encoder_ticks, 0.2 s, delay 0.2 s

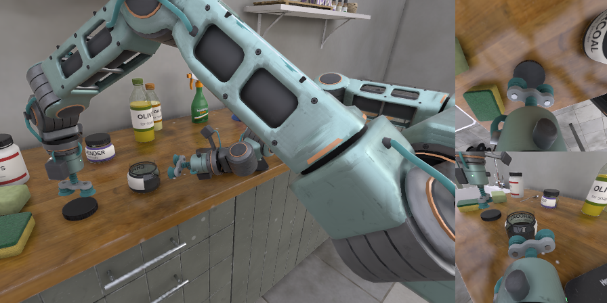R joints 95 -8 68 87 6 49 99, 571 264 58, 72 65 -24, 69 -67 27, 40. L joints 131 14 -27 78 -18 -51 128, 591 491 54, 0 1 -100, -63 -78 0, 40. Torso joints 629. Camera 20 504 392, 71 -55 -44, -60 -80 2
3124,1957,2823,3041,2119,2605,3178,40,3535,2207,1741,2931,1840,1465,3500,40,629

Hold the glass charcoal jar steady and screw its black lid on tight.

3121,1954,2811,3038,2093,2608,3174,40,3532,2210,1745,2930,1845,1470,3511,40,629
